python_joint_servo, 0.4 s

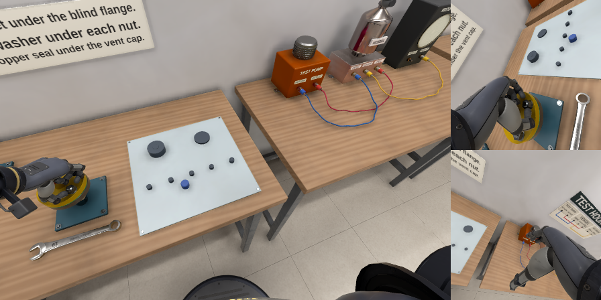R joints 132 60 -86 102 -86 97 -138, 479 -292 509, 0 0 -100, 100 0 0, 96, tips 15 -12 123, 21 106 124, 4 106 125, -13 107 122, -28 104 102. L joints 86 87 -106 123 66 -38 11, 444 341 109, 5 9 -99, -85 53 0, 14, tips 17 -26 106, 17 -68 108, 6 -44 74, -10 -40 66, -21 -39 60. Torso joints 749. Camera 124 -13 607, 60 -10 -79, -17 -99 0
right.servo_j([2.297, 1.040, -1.501, 1.774, -1.502, 1.699, -2.402])
right.gripper.move(0.096)
right.move_thumb(0.015, -0.012, 0.123)
right.move_index(0.021, 0.106, 0.124)
right.move_middle(0.004, 0.106, 0.125)
right.move_ring(-0.013, 0.107, 0.122)
right.move_little(-0.028, 0.104, 0.102)
left.servo_j([1.508, 1.527, -1.852, 2.142, 1.155, -0.657, 0.185])
left.gripper.move(0.014)
left.move_thumb(0.017, -0.026, 0.106)
left.move_index(0.017, -0.068, 0.108)
left.move_middle(0.006, -0.044, 0.074)
left.move_ring(-0.010, -0.040, 0.066)
left.move_little(-0.021, -0.039, 0.060)
torso.move(0.749)

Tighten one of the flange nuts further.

left.servo_j([1.506, 1.526, -1.853, 2.141, 1.150, -0.655, 0.189])
left.gripper.move(0.007)
left.move_thumb(0.017, -0.031, 0.106)
left.move_index(0.018, -0.063, 0.108)
left.move_middle(0.006, -0.044, 0.073)
